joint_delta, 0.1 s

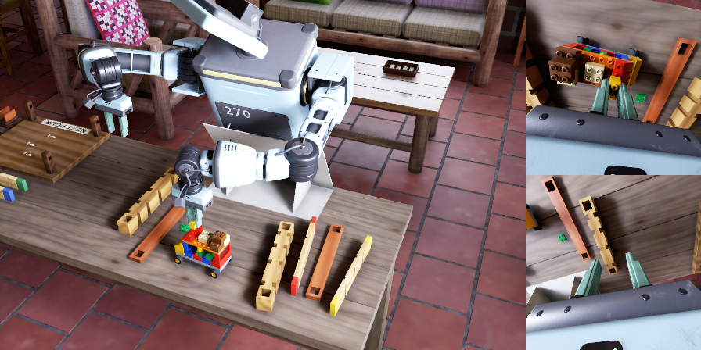R joints 127 71 -84 123 104 -104 -122, 383 -339 311, 1 -2 -100, -8 -100 2, 42. L joints 103 9 -84 79 80 -92 64, 522 -1 151, 1 0 -100, -9 -100 0, 15. Torso joints 443. Base. Camera 1618 722 1244, -74 -34 -58, -40 92 -2

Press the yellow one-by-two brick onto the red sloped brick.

L496493498486495506493485 B500500500
